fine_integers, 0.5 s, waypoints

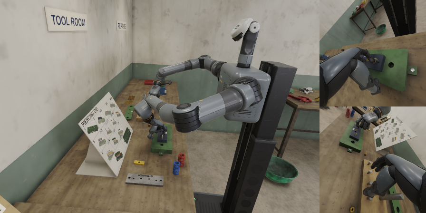R 520 -359 109, 0 0 -100, 36 93 0, 68, tips 17 5 123, 27 88 125, 6 89 125, -16 89 121. L 459 34 51, 3 2 -100, 68 73 3, 33, tips 17 -11 112, 27 -78 113, 6 -44 75, -13 -40 67. Base. Camera 385 976 633, 7 -92 -38, -99 -10 6
51952,-35918,10896,5751,30850,58,6756,1708,459,12333,2735,8833,12473,560,8896,12482,-1635,8891,12125,45888,3380,5063,11400,29084,398,3319,1728,-1146,11187,2676,-7838,11257,560,-4392,7490,-1311,-4022,6652,0,0,0

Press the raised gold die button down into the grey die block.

52029,-35949,10815,5753,30863,58,6775,1701,414,12415,2730,8884,12478,560,8901,12475,-1588,8875,12124,45772,3382,3240,11372,29050,546,3774,1722,-1103,11245,2777,-8745,11557,560,-4393,7501,-1332,-4032,6604,-1,0,-2
